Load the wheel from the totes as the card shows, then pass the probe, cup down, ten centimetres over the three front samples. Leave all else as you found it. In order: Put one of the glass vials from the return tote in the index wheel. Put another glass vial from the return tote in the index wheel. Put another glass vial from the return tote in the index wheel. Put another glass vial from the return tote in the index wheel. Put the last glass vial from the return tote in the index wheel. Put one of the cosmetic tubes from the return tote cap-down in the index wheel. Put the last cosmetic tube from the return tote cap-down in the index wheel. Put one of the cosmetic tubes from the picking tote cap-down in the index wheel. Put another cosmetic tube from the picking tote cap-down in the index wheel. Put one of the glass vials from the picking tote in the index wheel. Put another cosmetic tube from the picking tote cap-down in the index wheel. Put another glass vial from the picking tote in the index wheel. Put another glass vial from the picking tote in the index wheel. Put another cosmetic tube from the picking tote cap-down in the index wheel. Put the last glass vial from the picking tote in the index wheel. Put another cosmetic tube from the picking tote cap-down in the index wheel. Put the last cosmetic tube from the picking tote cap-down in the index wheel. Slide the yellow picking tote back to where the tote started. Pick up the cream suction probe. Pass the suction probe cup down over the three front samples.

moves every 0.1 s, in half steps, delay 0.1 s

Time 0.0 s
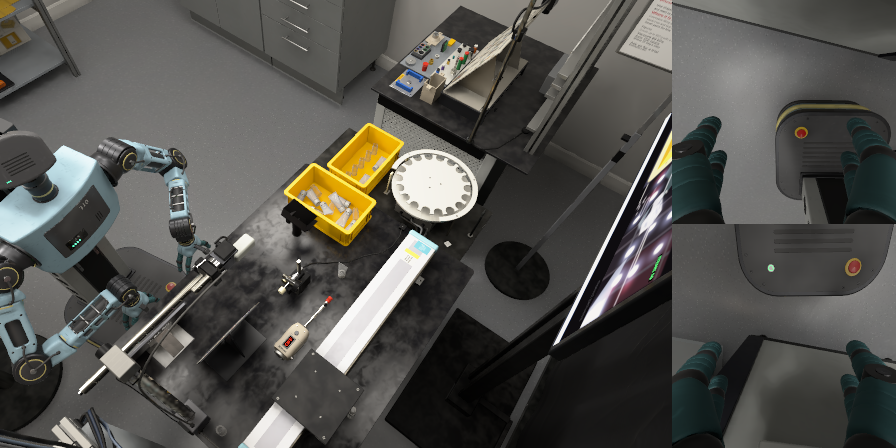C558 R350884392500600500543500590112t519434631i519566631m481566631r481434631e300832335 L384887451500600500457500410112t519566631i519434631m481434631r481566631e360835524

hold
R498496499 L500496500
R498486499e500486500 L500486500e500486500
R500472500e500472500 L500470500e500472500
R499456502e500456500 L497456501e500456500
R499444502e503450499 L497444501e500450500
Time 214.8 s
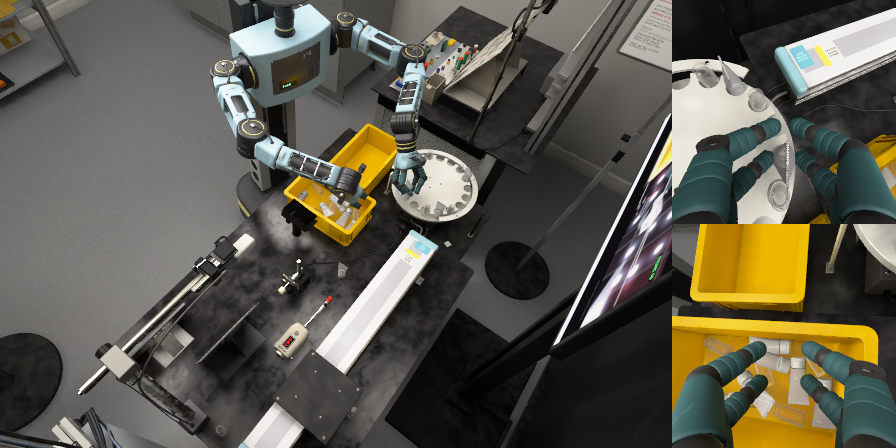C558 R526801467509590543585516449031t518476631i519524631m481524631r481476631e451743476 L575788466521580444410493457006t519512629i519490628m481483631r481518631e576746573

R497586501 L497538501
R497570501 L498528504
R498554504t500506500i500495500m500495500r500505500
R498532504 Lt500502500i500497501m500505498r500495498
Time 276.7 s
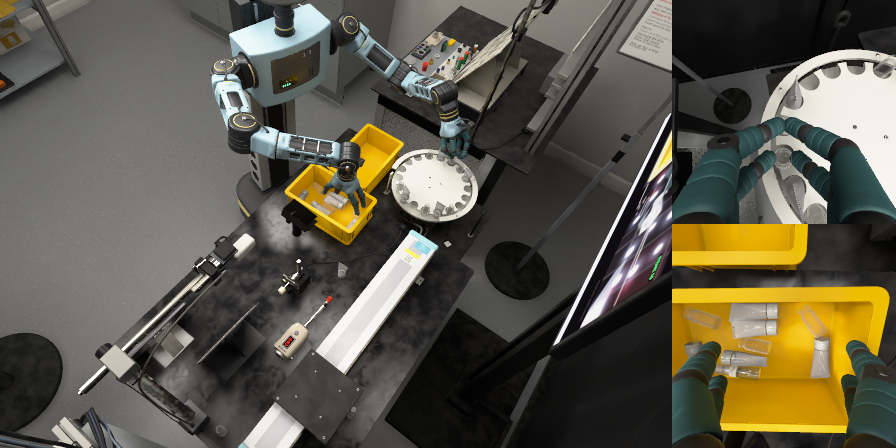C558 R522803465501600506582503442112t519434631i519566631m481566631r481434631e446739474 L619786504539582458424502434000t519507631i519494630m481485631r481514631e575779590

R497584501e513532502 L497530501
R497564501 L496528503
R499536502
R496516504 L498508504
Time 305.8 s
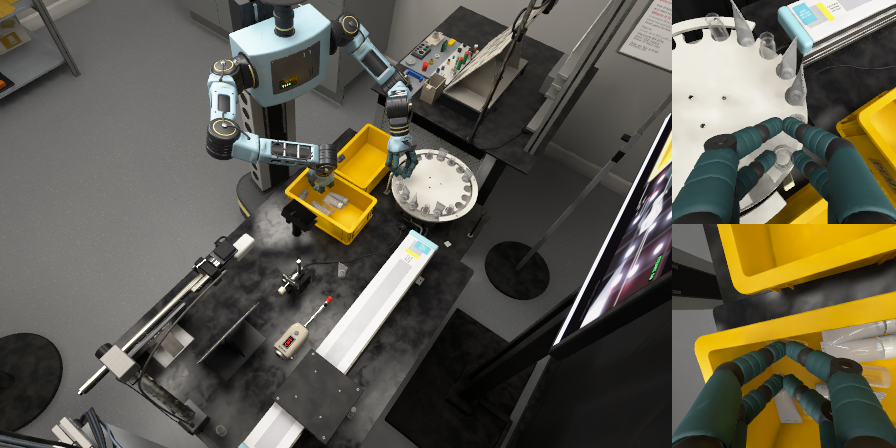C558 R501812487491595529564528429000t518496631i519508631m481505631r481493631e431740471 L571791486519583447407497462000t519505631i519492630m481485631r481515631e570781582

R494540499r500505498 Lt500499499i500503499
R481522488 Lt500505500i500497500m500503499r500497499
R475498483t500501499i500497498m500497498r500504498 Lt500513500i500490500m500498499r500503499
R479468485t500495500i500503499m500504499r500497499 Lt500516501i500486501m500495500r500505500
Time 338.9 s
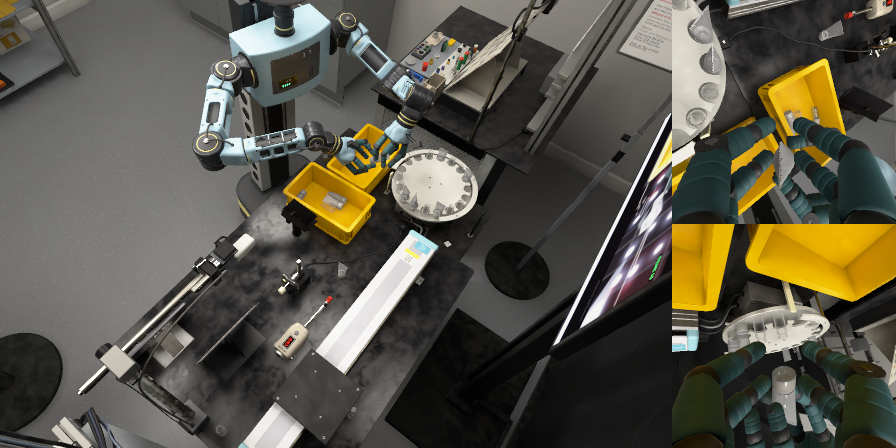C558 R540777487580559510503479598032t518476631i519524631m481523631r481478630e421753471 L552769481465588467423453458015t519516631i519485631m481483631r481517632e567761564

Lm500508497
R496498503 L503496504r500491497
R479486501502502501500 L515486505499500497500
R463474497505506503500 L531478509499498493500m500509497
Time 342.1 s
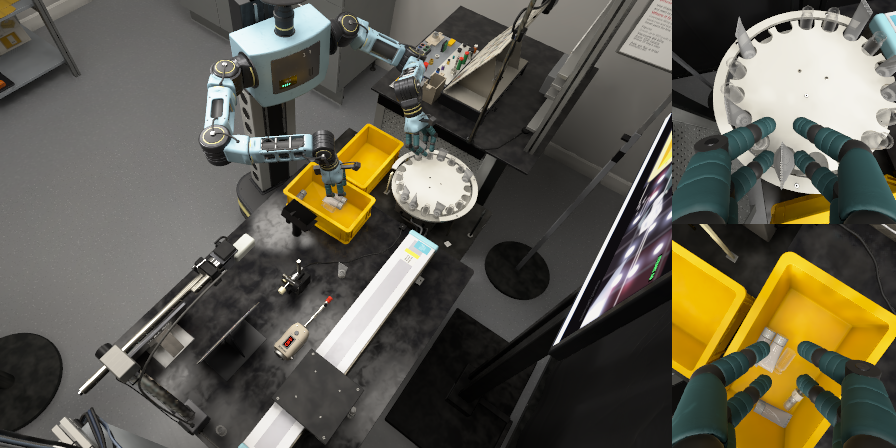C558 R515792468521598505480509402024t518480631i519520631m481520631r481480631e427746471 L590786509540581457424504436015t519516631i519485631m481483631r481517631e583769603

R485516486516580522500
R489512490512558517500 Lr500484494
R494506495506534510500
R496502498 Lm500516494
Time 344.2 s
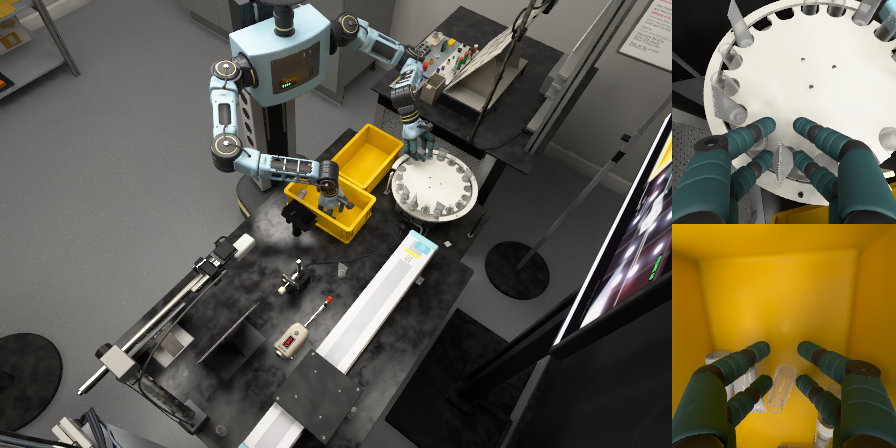C558 R513820465511599506442512420023t518481631i519520631m481519631r481481631e432756472 L590794509543580457424506435017t519517631i519484631m481483632r481516631e582771605

Rt500504500i500496500m500501500r500499500 Lt500503500m500509495r500494496
Rt500504500i500496500r500499500 Lm500508496r500495497
Ri500496500 Lm500507497r500496498
Rt500504500i500496500 L497498501m500505497r500497499
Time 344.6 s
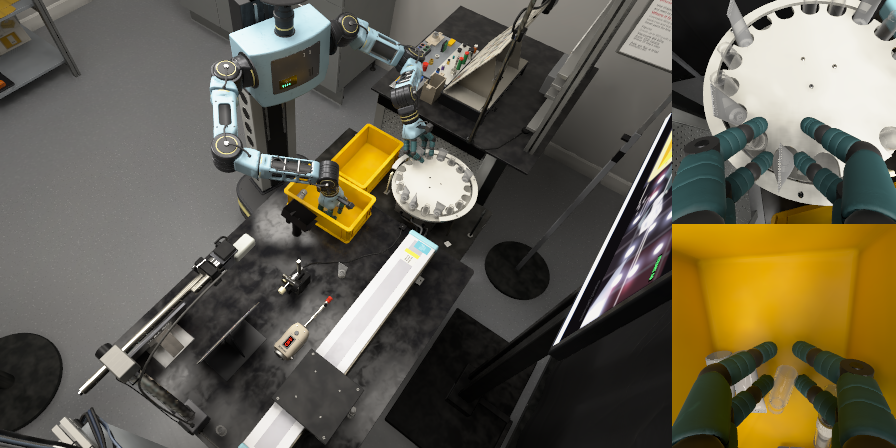C558 R513820465511599506441512420010t518488631i519514631m481518630r481482631e432756472 L590794509542580457424506436030t519523631i519477631m481483629r481517629e582771605

Rt500504500i500496500m500502501 Lm500504498r500498499
Rt500504500i500496500 Lm500503499r500499500
Rt500504500i500496500 Lm500503499r500500501
Rt500504500i500496500 Lm500501500r500501501
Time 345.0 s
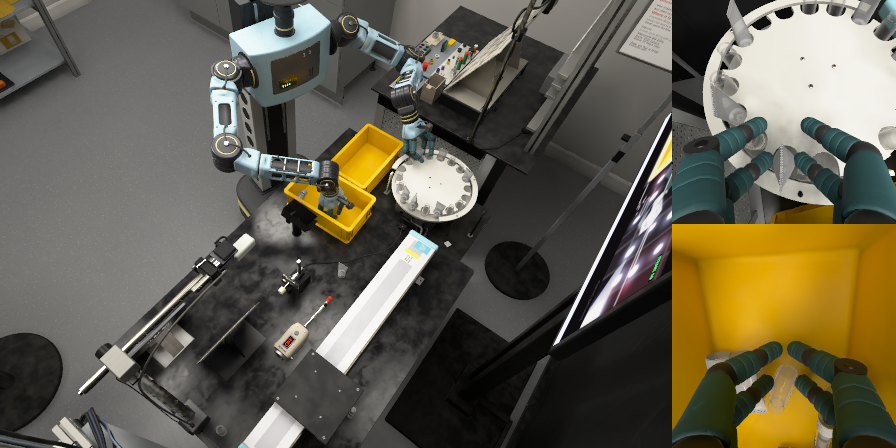C558 R513820465511599506441512420003t518492631i519510631m481518630r481482631e432756472 L590794509542580457424506436030t519523631i519477631m481482629r481518629e582771605

Ri500496500 Lr500501501
Rt500501500i500499500m500500501r500501500 Lm500499501r500502501
Rt500504498i500494497m500494499r500507498 Lm500499501r500503501
Rt500503498i500495497m500495499r500506498 Lm500498501r500504502
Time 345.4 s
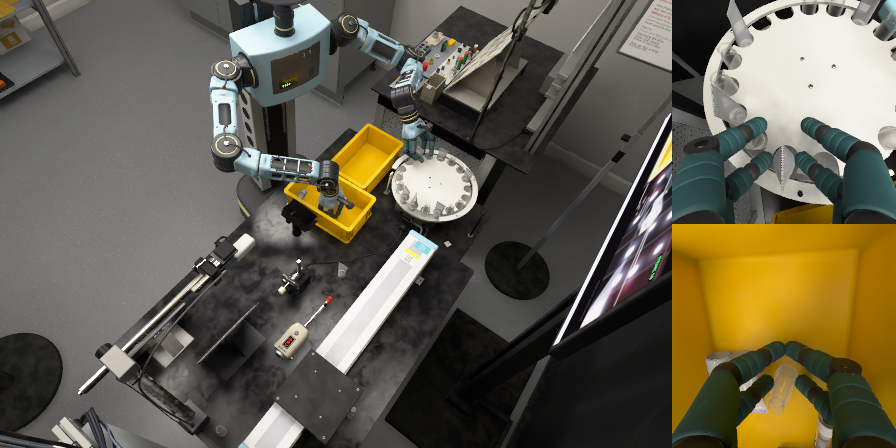C558 R513820465511599506441512420000t518494631i519508631m481518631r481482631e432756472 L590794509542580457424506436030t519523631i519477631m481481630r481519630e582771605

Rt500503499i500495498r500505499 Lm500498501r500505502
Lm500497501
Lm500497501r500506502
Lr500506502
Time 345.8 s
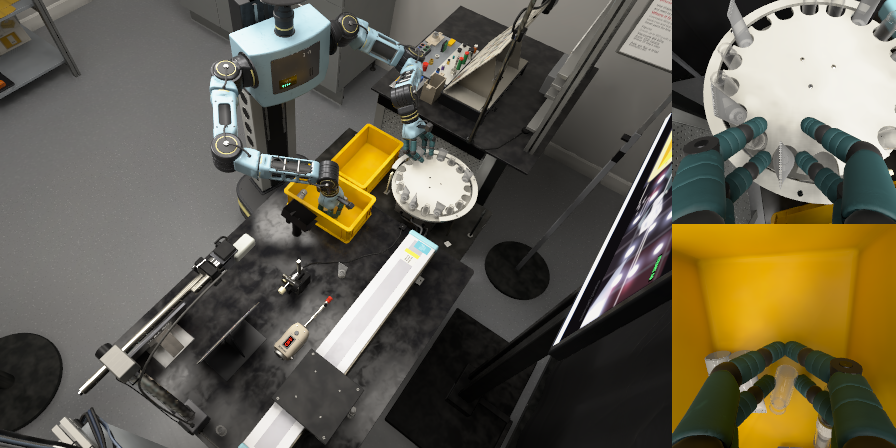C558 R513820465511599506442512420000t518495631i519508631m481517630r481484631e432756472 L590794509542580457424506436030t519523631i519477631m481479631r481519630e582771605

Lr500507502
Lr500507502
Lr500508502
hold
Lr500508501
Lr500508501
Lr500508501
R499496502t500502499 L498500499
R499480502 L498482499
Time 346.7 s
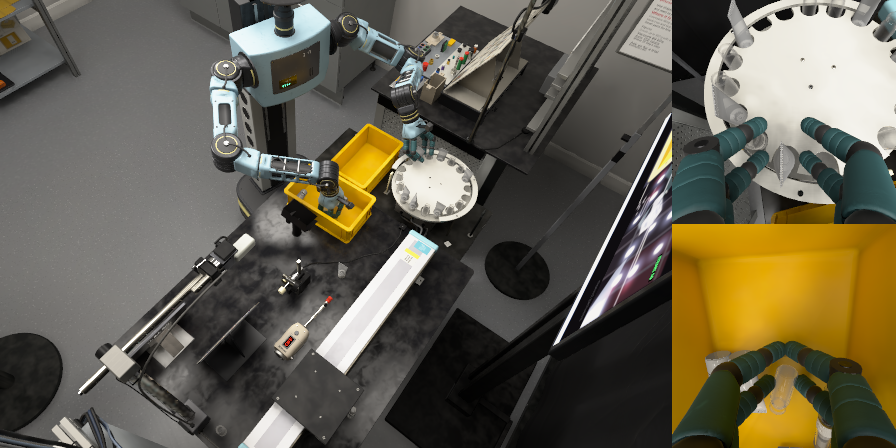C558 R513820465511599506442512420000t518495631i519508631m481517630r481484631e432756472 L590793509542580457424505436030t519523631i519477631m481477631r481524631e582771605

R499456502i500496498 L497458501
R499426502 L499426502r500501500
R497408501 L498408504r500496499e508466475
R497412501 L499412502r500495499e508466475
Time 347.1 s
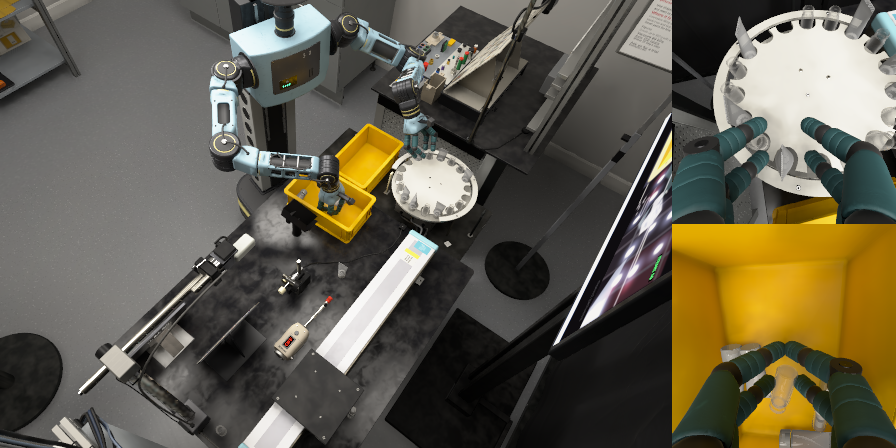C558 R514812465512599506441512420000t518495631i519508631m481517630r481484631e431754472 L590785509542580457424506436030t519523631i519477631m481477631r481529632e583769603

R497430501 L497430501
R499458502 L498458499r500497500
R499480502
L499494502
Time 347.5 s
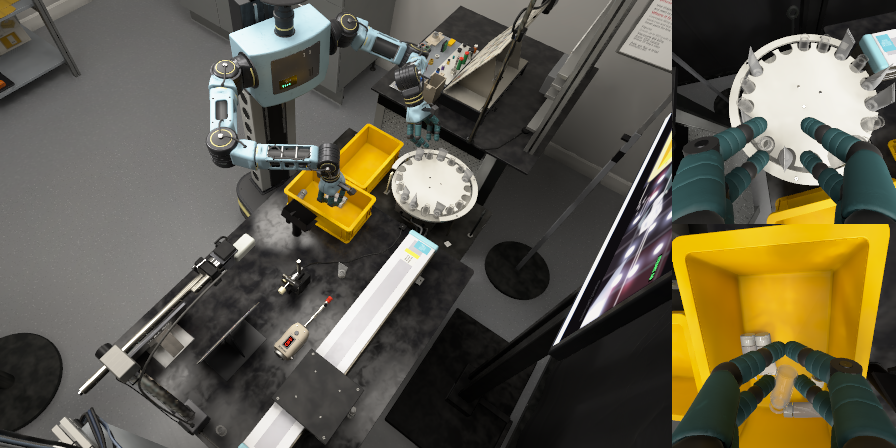C558 R513801465512599506442512420000t518495631i519508631m481517630r481484631e431749471 L590774509542580457424506436030t519523631i519477631m481477631r481524631e584764600

hold
hold
R503478504503502499500t500501499 L488494501493498496500
R509458504506504496500 L477490497486496493500
R527446509519514489500 L462484496475492487500
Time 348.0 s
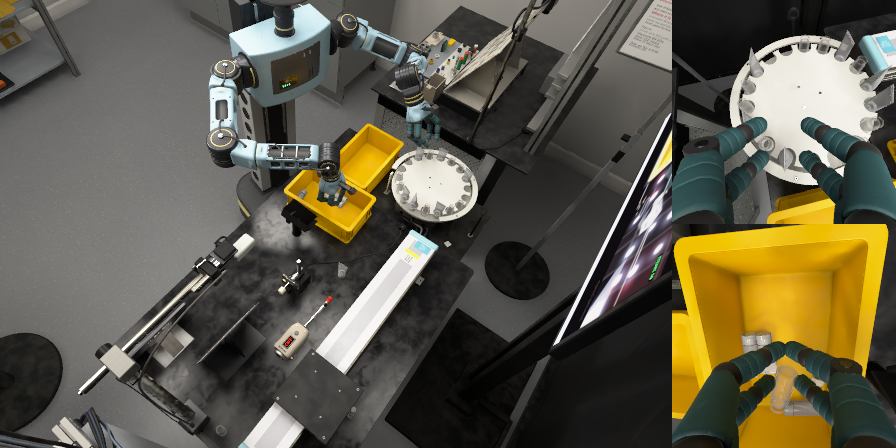C558 R514800465512599507441512420000t518495631i519508631m481517630r481484631e431749471 L590774509543579456424505435030t519523631i519477631m481477631r481523631e584764600

R546450516530522484500t500502499 L449480495468490484500
R567458523545532478500 L435474492459488479500
R579466526553536475500e541518507 L425470489451486478500t500499500i500501500m500501500r500499500
R572474523549532478500e534518508 L417466487445484475500t500496499i500506499m500506498r500493498
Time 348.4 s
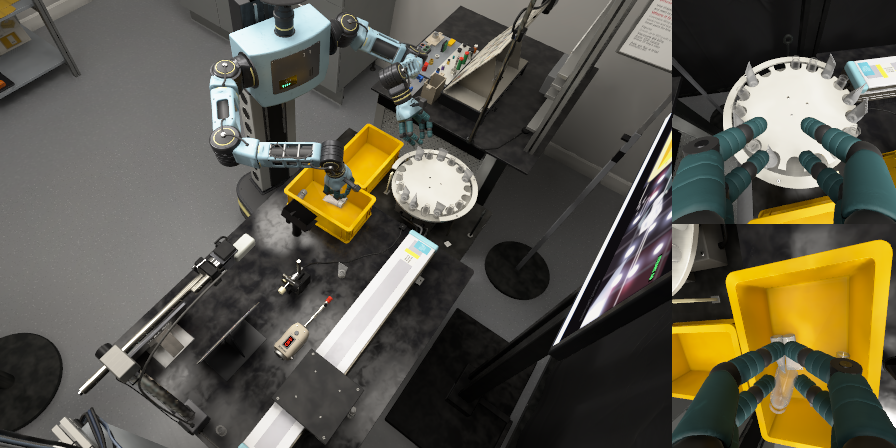C558 R521791468521596520434529430000t518494631i519507631m481517631r481484631e435748471 L582770508552566446428500431030t519523631i519477631m481477631r481523631e583767600

R557480520542526483500e528516507 L412466487444484474500t500499500i500501500m500501500r500499500e469550455
R554482518541524485500 L411464486444484474500e454566441
R557480520544524484500 L412466487444484474500e440576436
R559480521545524487500 L420468486447484476500e433574442
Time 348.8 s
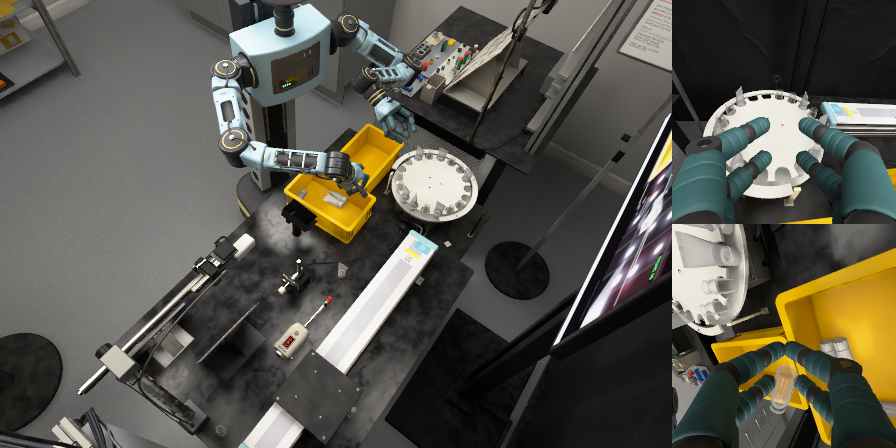C558 R533787472536584541429553454000t518494630i519507631m481517631r481484631e440751473 L568764505566537435434487426026t519521631i519479631m481480631r481521631e578774593

R557482520544522488500 L430474487454486477500e430568452
R553482520543518490500 L445482486461488480500e437558464
R553482520543518490500 L460492486470490485500e446548478
R566478524554518491500 L476502481477494488500e459536488
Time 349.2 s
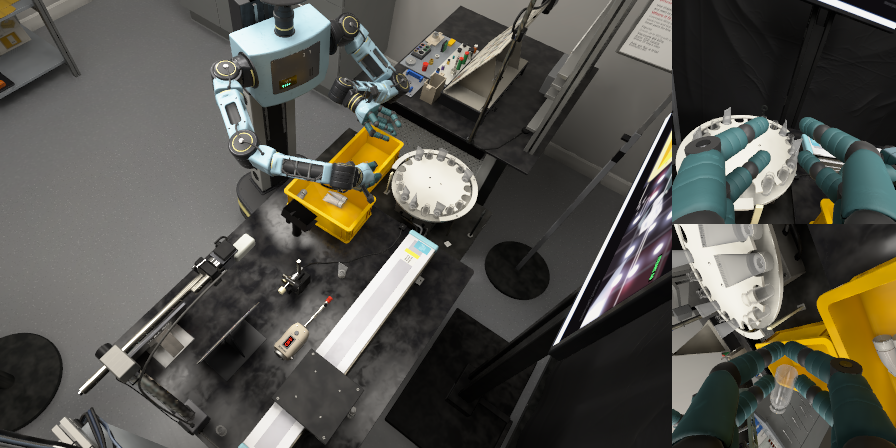C558 R544783475548568556428567480000t518494630i519507631m481517631r481484631e447755475 L556758502575509434438474426027t519522631i519478631m481479631r481522631e567786584

R581474530567520491500 L490510479485496490500e470526496
R580476529566518493500 L500516478492498494500e479520503
R565482526555516494500 L506518483e484516505
R538488517531510496500 L505512489498500499500
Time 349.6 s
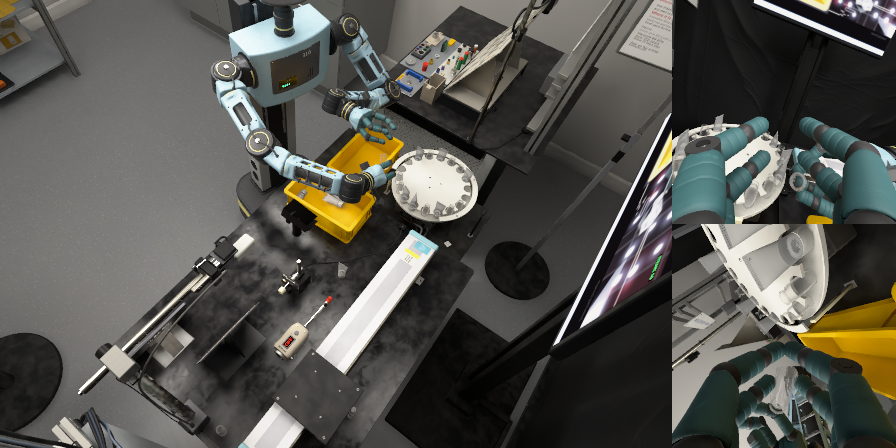C558 R556779480557542571431571514000t518494630i519507631m481517631r481484631e460758482 L553759499577497436439469427027t519522631i519478631m481479631r481522631e561791582

L502506496
hold
hold
hold
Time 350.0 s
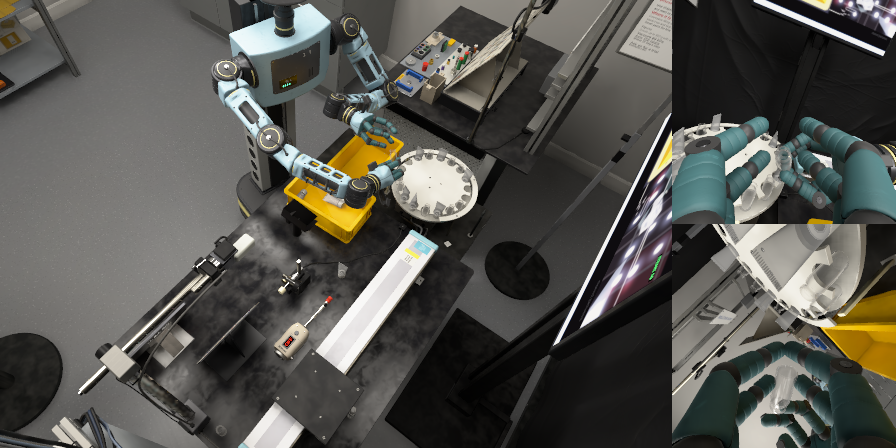C558 R562777482561531573433570526000t518494630i519507631m481517631r481484631e466758486 L554761497577496436439469427027t519522631i519478631m481479631r481522631e560793583

L504492500507504508500e491508500
L510486498514508516500e480516499
L513482497518512522500e473520495
L513486496518512522500e468520493
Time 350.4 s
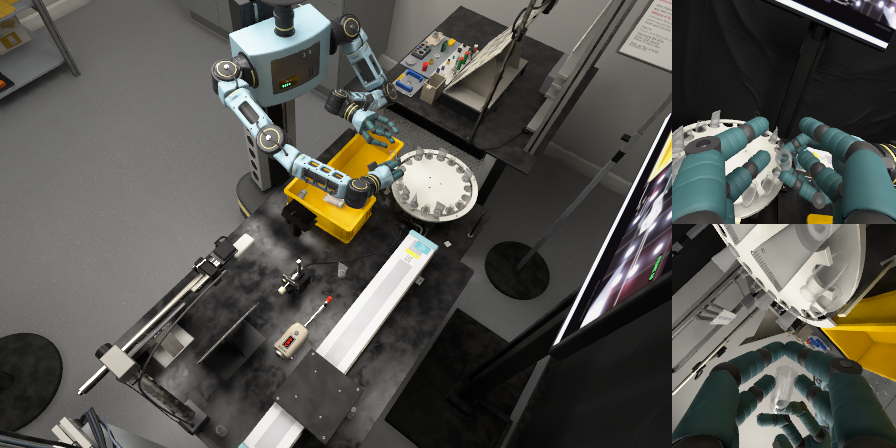C558 R562777481561531573433570526000t518494630i519507631m481517631r481484631e465758486 L555760497575504434438469427027t519522631i519478631m481479631r481522631e558794583

L514500489514510516500e466522496
L513514482e463526502
L513528479503502504500e462528508
L510530480e463528511
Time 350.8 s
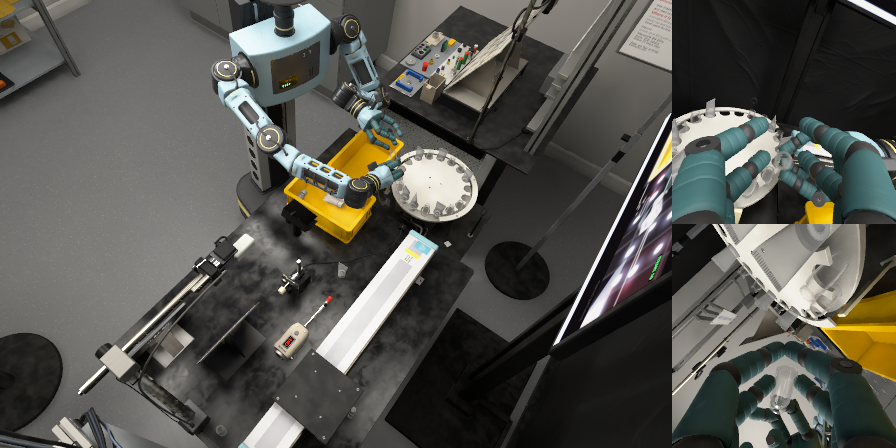C558 R562777481561531573433570526000t518494630i519507631m481517631r481484631e465758486 L558761494571517431437469428027t519522631i519478631m481479631r481522631e551799583

L505522487e473518509
Le487510504
hold
Lt500495500i500504500m500505500r500495500
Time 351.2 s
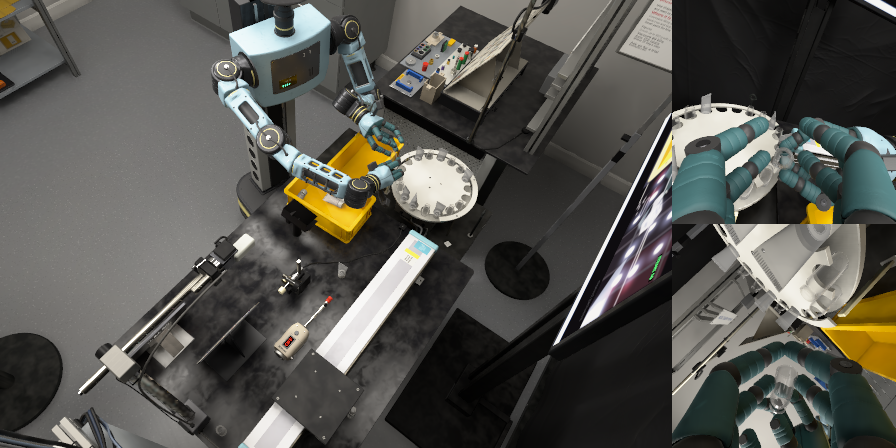C558 R562777481561531573433570526000t518494630i519507631m481517631r481484631e465758486 L559764492571517431437469428027t519522631i519478631m481479631r481522631e547801584

hold
Lt500495500i500504500m500505500r500495500
Lt500495500i500504500m500505500r500495500
Lt500495500i500504500m500505500r500495500
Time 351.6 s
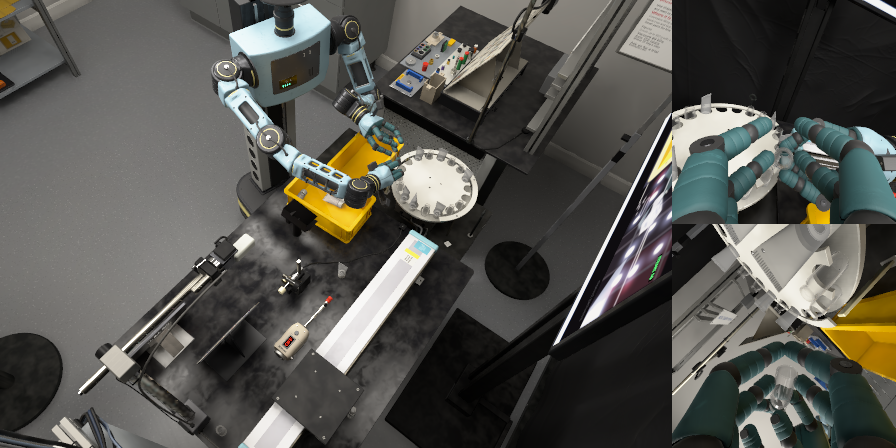C558 R562777481561531573433570526000t518494630i519507631m481517631r481484631e465758486 L559764492571517431437469428019t519517631i519482631m481483631r481517631e547801584

L499498502t500495500i500504500m500505500r500495500
Lt500495500i500504500m500500499r500500499
Lt500495500i500504500m500500499r500500499
Lt500495500i500504500
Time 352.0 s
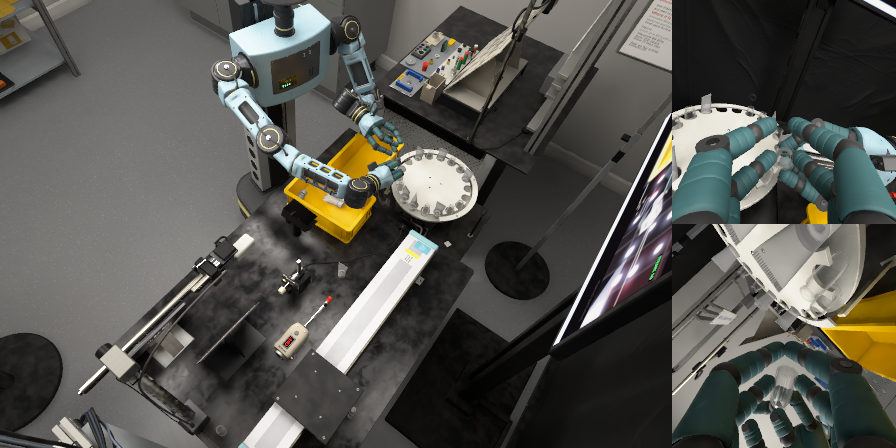C558 R562777481561531573433570526000t518494630i519507631m481517631r481484631e465758486 L559764492571517431437469428008t519510631i519486631m481485631r481516631e547801584

Lt500495500i500504500
Lt500496500i500504500
Li500504500
Li500504500
Li500505500m500500501
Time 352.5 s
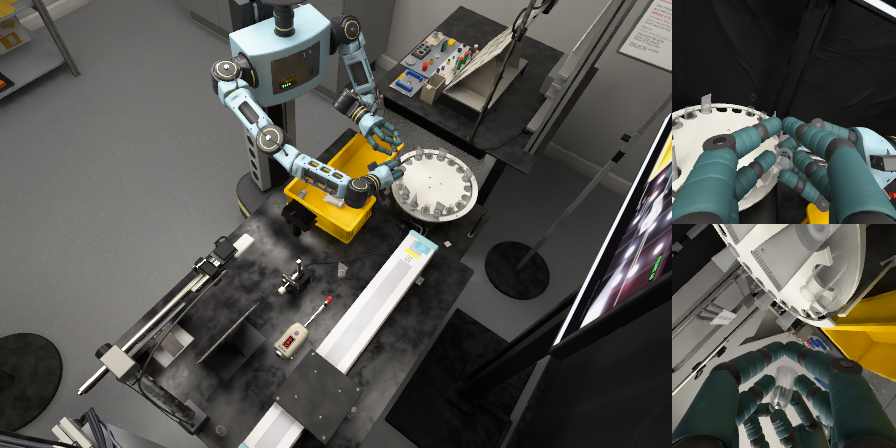C558 R562777481561531573433570526000t518494630i519507631m481517631r481484631e465758486 L559764492571517431437469428000t519505631i519491631m481484631r481516631e547801584

Lt500497499i500503499m500503499r500497499
Lt500496498i500505497m500505498r500495498
Li500504497
Lt500496498i500505497m500505498
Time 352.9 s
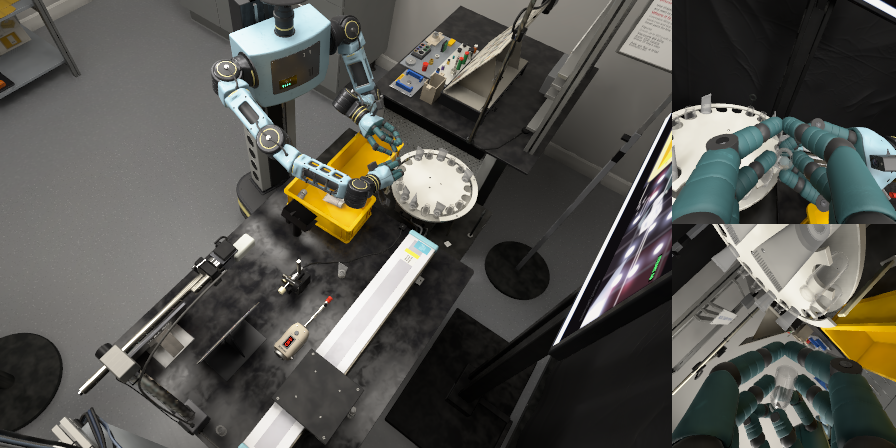C558 R562777481561531573433570526000t518494630i519507631m481517631r481484631e465758486 L559764492571517431437469428000t519505631i519492631m481485631r481515631e547801584

Li500505498r500495499
Rt500497500i500501499m500498499r500502499
Rt500489501i500510500m500502500r500497500
Rt500484500i500515500m500505500r500494500
Rt500486500i500514501m500505501r500494500
Rt500492500r500496500 Li500505498
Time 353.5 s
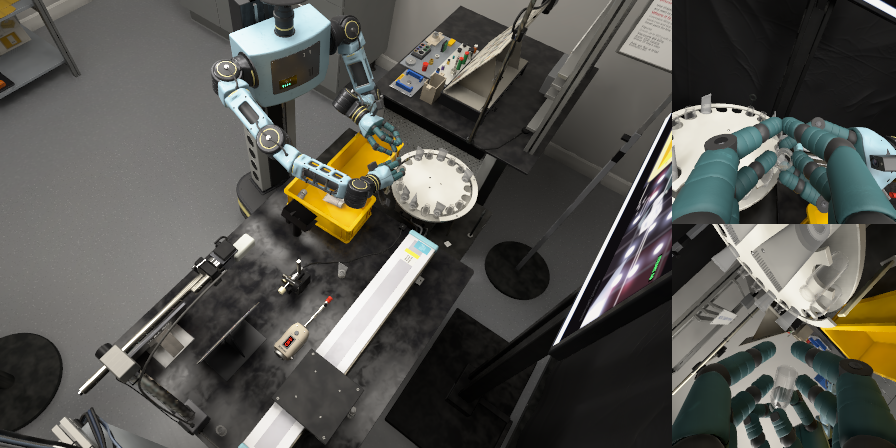C558 R562777481561531573433570526019t518482631i519517631m481520631r481481631e465758486 L559764492571517431437469428000t519504631i519492631m481485631r481515631e547801584

hold
Rt500500501i500501500
R495498502 L498496504t500497499
R480492486498498499500t500501500 L500486509502502501500i500504498
R463486470492496498500 L506476514504504500500
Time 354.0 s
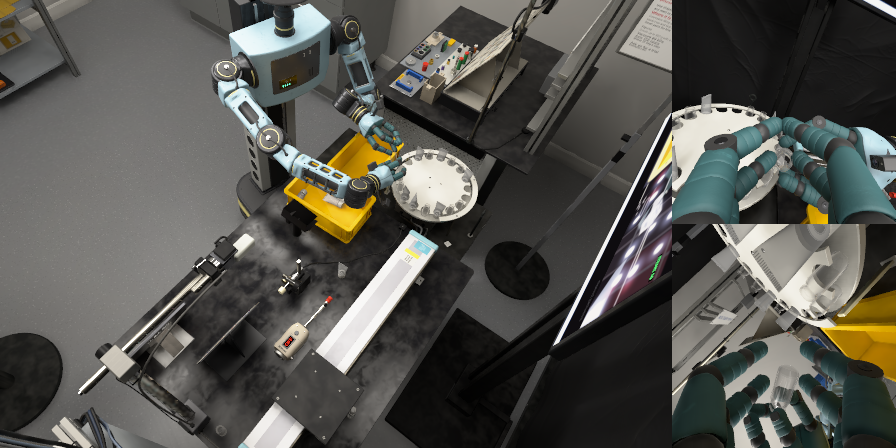C558 R561777481561531573433570526029t518478632i519522631m481522631r481478631e465758486 L559764492570517431437469429000t519504631i519492631m481485631r481515631e548801584

R446486464480490495500 L530478506510506503500
R435494469463484488500t500494500i500505500m500505500r500495500 L559490489518510505500
R426508483442472482500t500482500i500517500m500517500r500483500 L597506468528516507500t500498499e547470497
R421518496424462477500t500471500i500528500m500528500r500472500 L625516456536520509500e559458494
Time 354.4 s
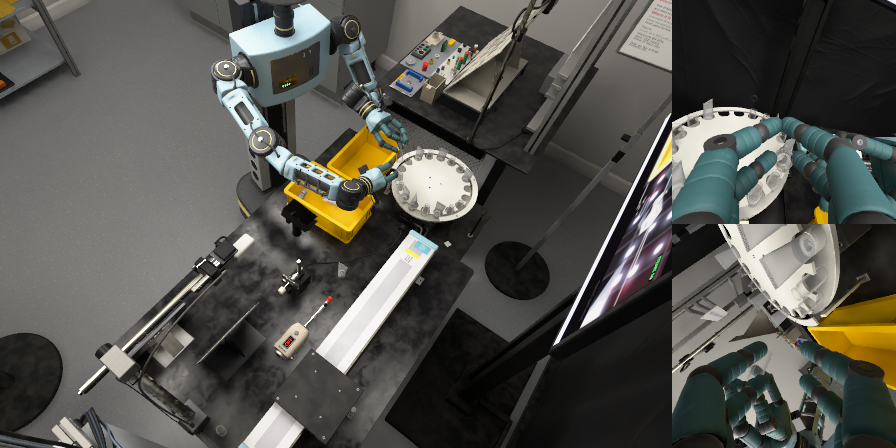C558 R553776475558539572435575511033t518475631i519524631m481525631r481476631e460757482 L566761491567523430435473429000t519504631i519491631m481485631r481515631e550800583

R419522504415454477500t500465500i500536500m500536500r500464500 L645522448539524511500e566444489
R422524508417450478500t500473500i500531500m500531499r500469500 L652522447541526512500e563434478
R435520505434454485500t500483499i500520499r500480499 L655522446541526512500e559420467
R449516503449462490500 L656522444541526512500
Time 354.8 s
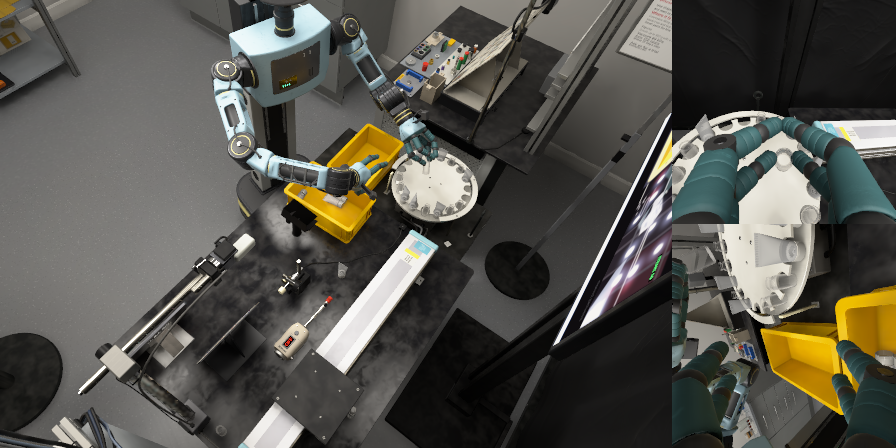C558 R538781475546567558452574453111t518436632i519563632m481563632r481437632e443756474 L594767480554547430425487435000t519504631i519491631m481485631r481515631e563788579

R458512503459466493500 L654522443541526512500
R457514505460464495500 L646524446539524511500
R447518507451452495500 L618536456531520509500
R436522506444440496500e471480492 L587550470521516506500
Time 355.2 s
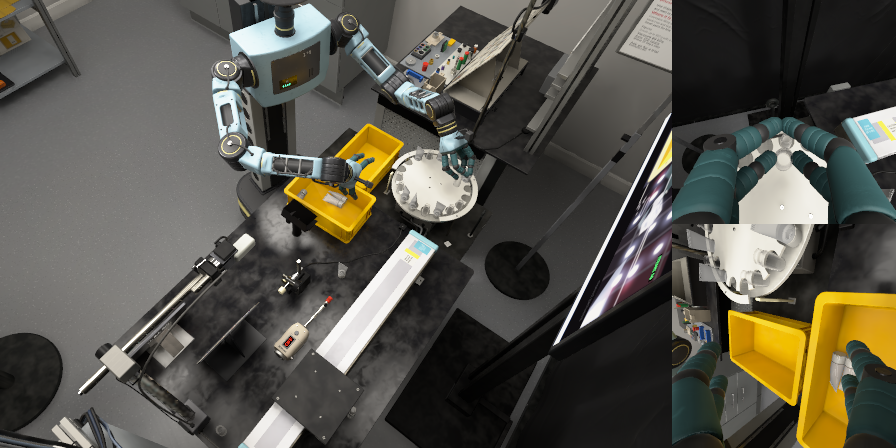C558 R531784475539578550466562430112t518434631i519566631m481566631r481434631e439755473 L617771471541565436418496443000t519504631i519491631m481485631r481515631e568773571

R438518507447442498500 L550562485513510502500
R448516505458450499500 L527562496507504499500
R459512506468458502500 L508546502
R460514504469458504500
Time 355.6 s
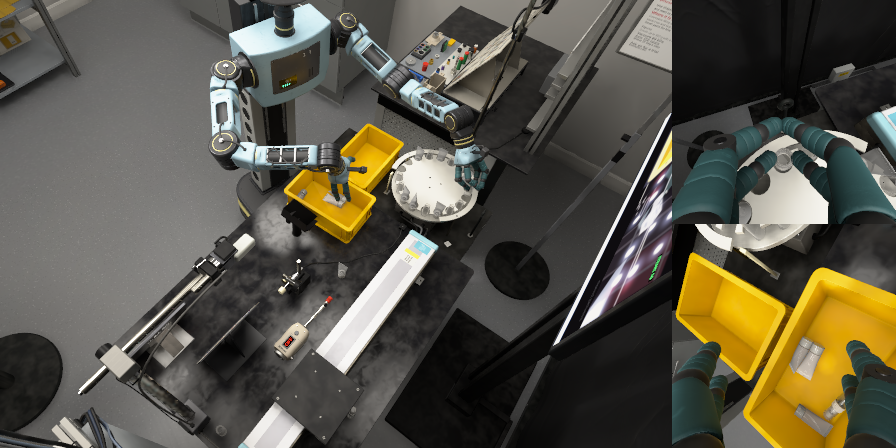C558 R521787475527590535494538408112t518434631i519566631m481567631r481434631e433752472 L626782468536571440415498448000t519504631i519491631m481485631r481515631e567762565

R450518506462444508500 Li500503499
R434524507453428512500 Lt500498499
R425528507451416518500
R422528508451412522500
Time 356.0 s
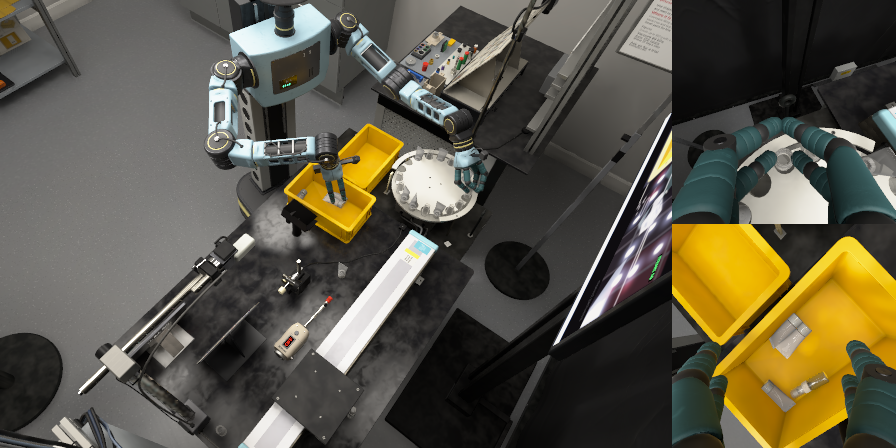C558 R511791476513597519527515405112t518434631i519566631m481567631r481434631e430751471 L626784468536571440415499448000t519504631i519491631m481485631r481515631e567763565

R435524505460426522500e487482498
R450518506470444519500e487484498
R471510504483468512500e494490499
Re500502500
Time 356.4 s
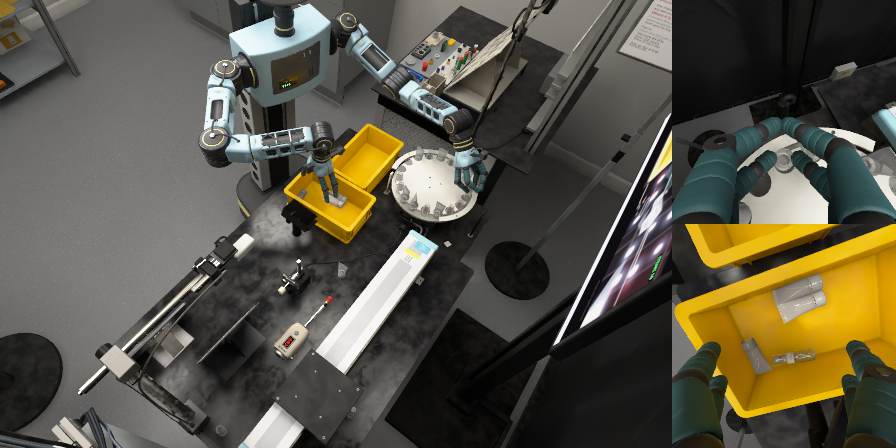C558 R500796476497600496565499424112t518434631i519566631m481567631r481434631e425748471 L626784468536571440415499448000t519504631i519491631m481485631r481515631e567763565

R496498503499496502500
hold
hold
R494522495 L495500502500500496500
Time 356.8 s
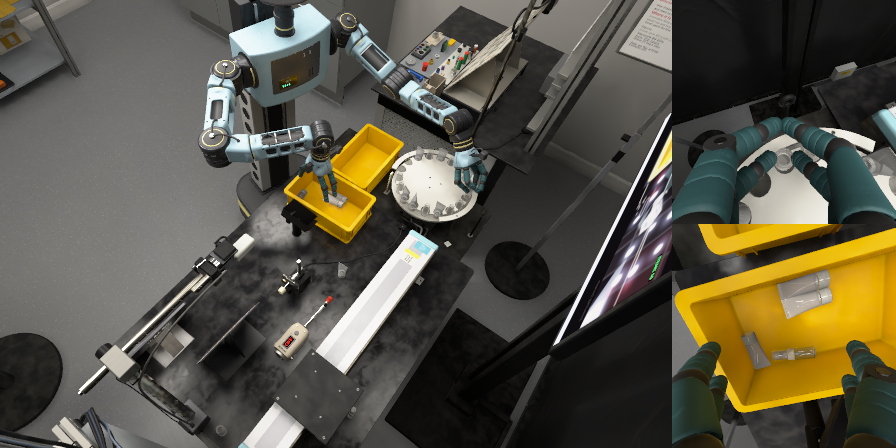C558 R499796476496600496566499425112t518434631i519566631m481567631r481434631e426748471 L626784468536571440415499448000t519504631i519491631m481485631r481515631e567763565

R490548488 L492502503500500491500
R488578487 L492516503500500491500
R495592493 L494528504
R496596500r500507503 L496538503
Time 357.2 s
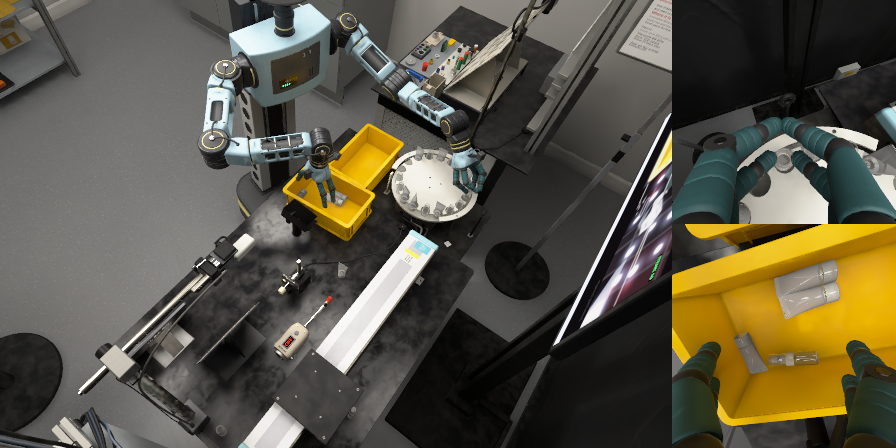C558 R498803474495600497566501425112t518434631i519566631m481567631r481421625e425751471 L625785468539570440415502447000t519504631i519491631m481485631r481515631e567765566

R500586500r500520510 L498540499
R499544502r500507503 L497526501
Rr500502501 Lt500499499
R498502504 L497502505t500503499i500499499m500502499r500498499
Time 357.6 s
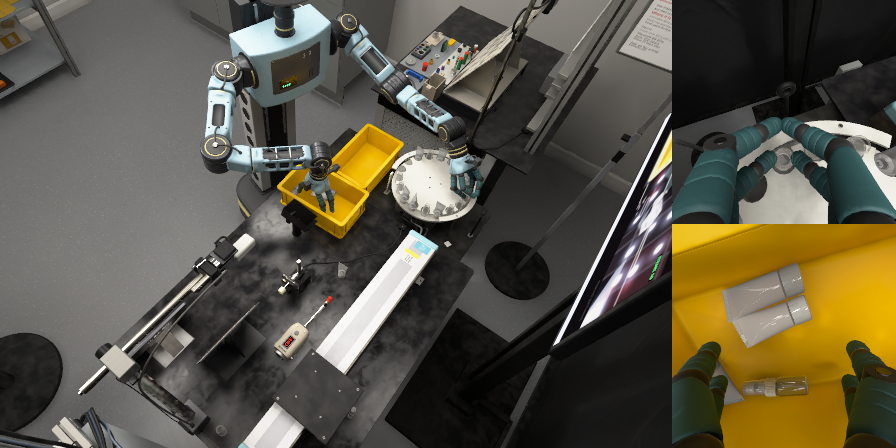C558 R498816474496600497566500425112t518434631i519566631m481567631r481435631e424757472 L625791468539569440415503448000t519504631i519491631m481485631r481515631e566768566

Lt500512500i500492500m500498500r500502500
Lt500516500i500487500m500495500r500505500
Lt500514501m500495501r500505500
Lr500504500
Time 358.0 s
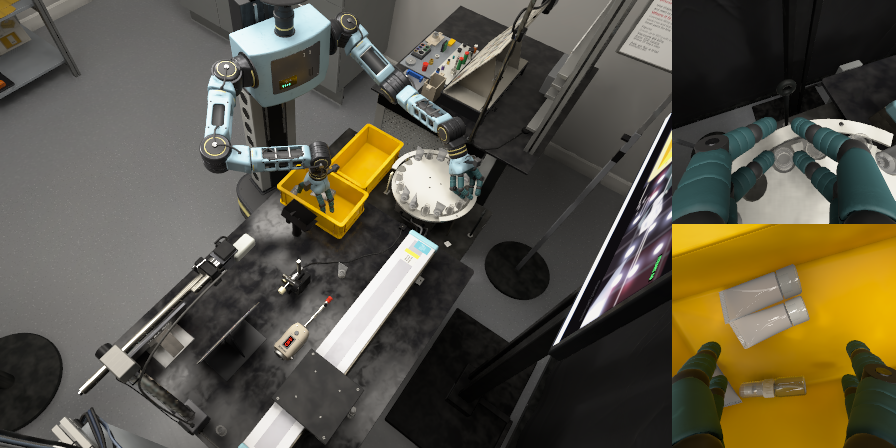C558 R498816474496600496566500425112t518434631i519566631m481567631r481434631e424757472 L625792468539570440415503448021t519519631i519481631m481482631r481518631e566768567

R499498502 Lt500502500i500497500
R506498496 Lm500499500
R515498492e521494499 Li500501500
R521496488
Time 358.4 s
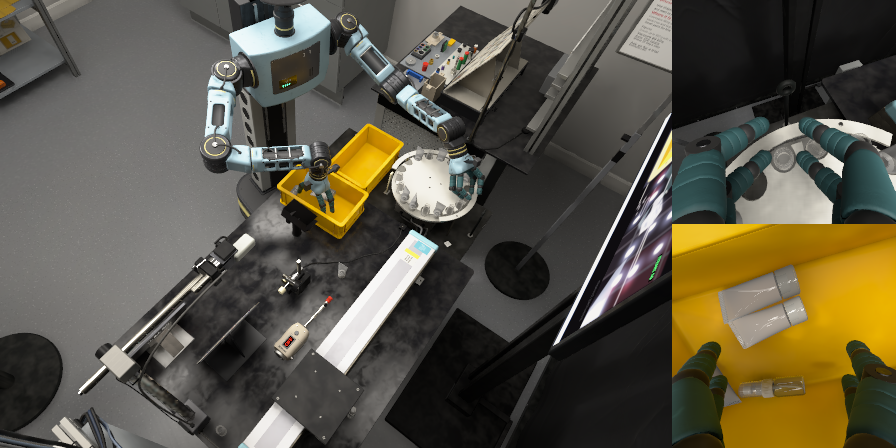C558 R499816474496600496566499425112t518434631i519566631m481567631r481434631e424757472 L625791468539570440415503448026t519521631i519479631m481480631r481520631e566768567

R523494489 L499494502t500499500
R512490495 L498474504
R496486503 L496450504
R480488512 L486430515500504500500
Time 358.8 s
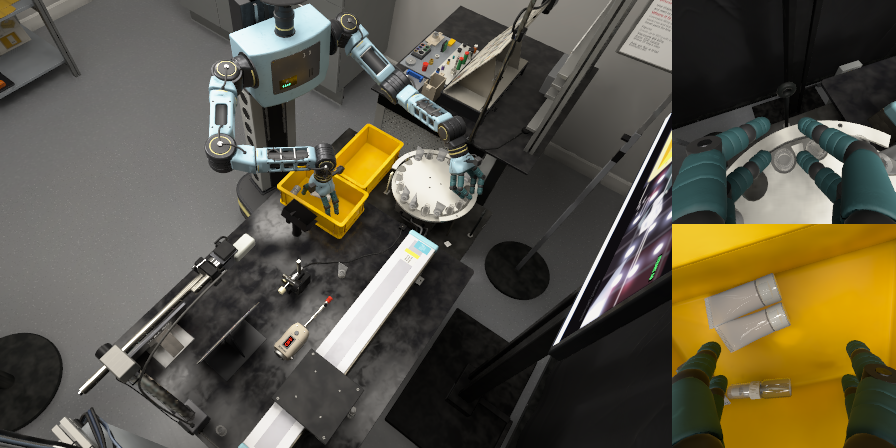C558 R502815472496600496566500425112t518434631i519566631m481567631r481434631e428756472 L625789468539569440415503448024t519520631i519480631m481480631r481520631e566768566

R471496517 L470424528500510500500
R478510513 L446436549500518500500e525526544
R489518508 L424456567501524503500
R509516500 L403472586501532503500
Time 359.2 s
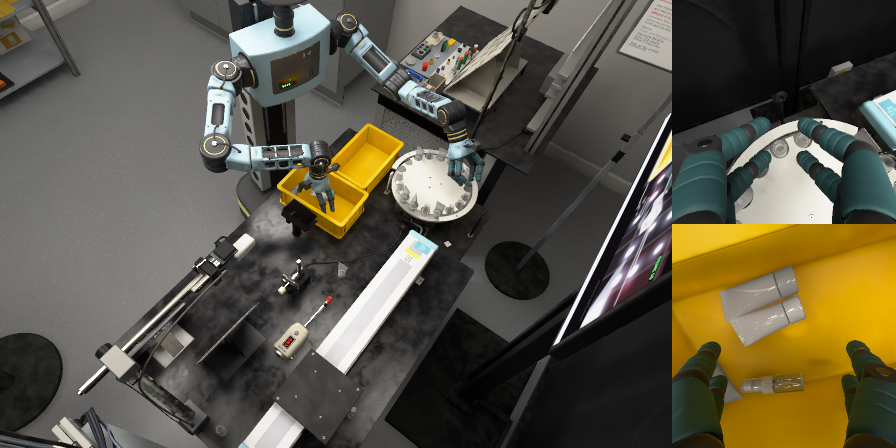C558 R498815474497600496566499425112t518434631i519566631m481567631r481434631e424756471 L619777473536569437412503453024t519520631i519480631m481480631r481520631e569769570

R524508496 L391480597503536504500
R533502492 L384484605503540504500
R535496493 L383486604503540504500
R522478496 L384486601502540505500
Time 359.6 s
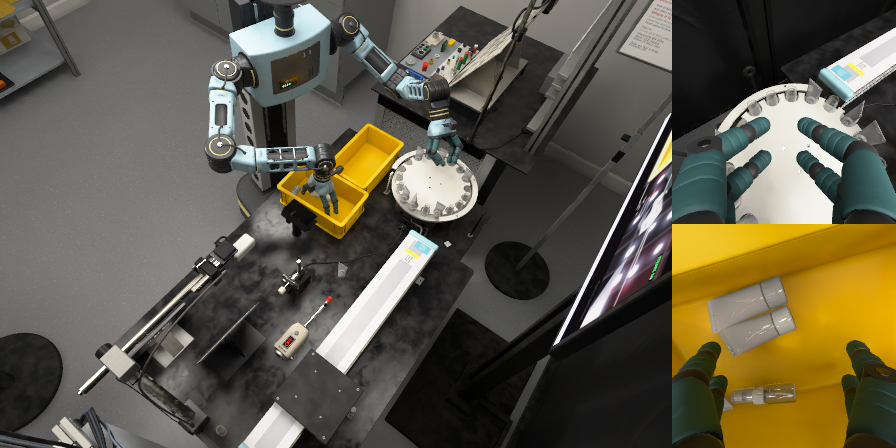C558 R502817473496600496566500425112t518434631i519566631m481567631r481434631e427757472 L600773490522569431404502472024t519520631i519480631m481480631r481521631e572780584

R510454498t500506500i500494500m500494500r500506500 L390486595502536505500
R499428502501504498500t500512500i500488500m500488500r500512500 L409488579503530504500e501520552
R494414504504508496500m500488500 L432492560503524504500
R488418510513518491500t500510500i500489500m500489500r500511500 L461496534
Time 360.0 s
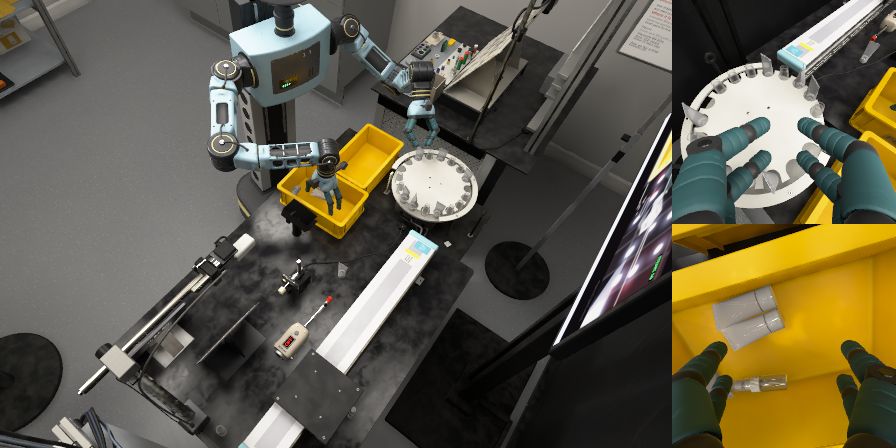C558 R505808472497600497565500424100t518442632i519558632m481559631r481442632e430755472 L582771505507570429400501491024t519520631i519480631m481480631r481521631e571787597

R484432514522530487500t500511500i500489500m500489500r500511500e462480496 L481498515
R474448521532544480500t500511500i500489500m500489500r500511500
R468462524538552474500t500510500i500489500m500489500r500511500 L497500501502502501500
R468472524535550475500t500510500i500489500m500489500r500511500
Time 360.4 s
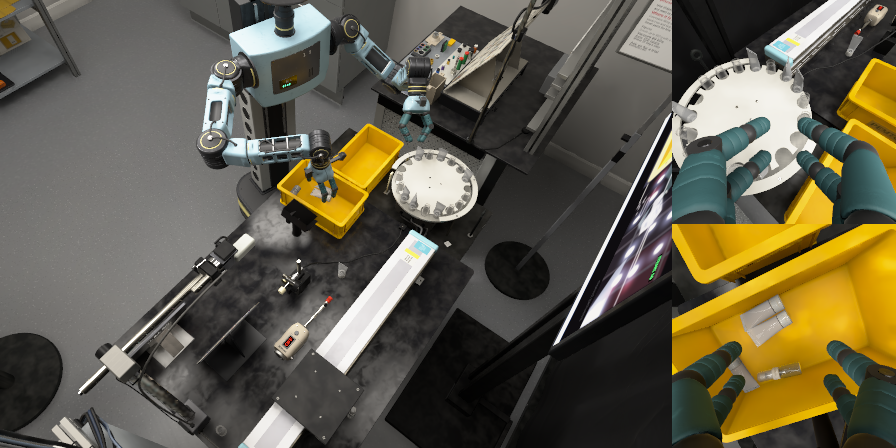C558 R502797475507599510550505413075t518455632i519546632m481546631r481454631e424751471 L579771508503570429400500496024t519520631i519480631m481480631r481521631e571788599

R474482521530540481500t500511500i500489500m500489500r500511500
R487490513519524489500t500511500i500489500m500489500r500511500
R495496506t500512500i500489500m500488500r500512500 L499498502
Rt500507500i500489500m500488500r500511500
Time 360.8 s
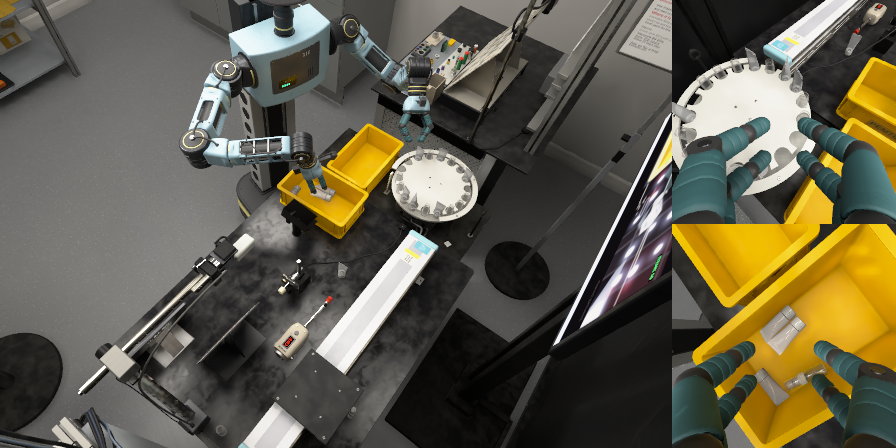C558 R498794479521595522531515406050t518468632i519534632m481534631r481466632e412752472 L579771508503571429400500497024t519520631i519480631m481480631r481521631e571787599

Rt500504499i500494499m500494499r500506499
Rt500504499i500495499m500495499r500505499
Rt500502500i500499500m500499500r500501500
Rt500492502i500509502m500509502r500491502
Rt500473503i500527503m500527503r500473503
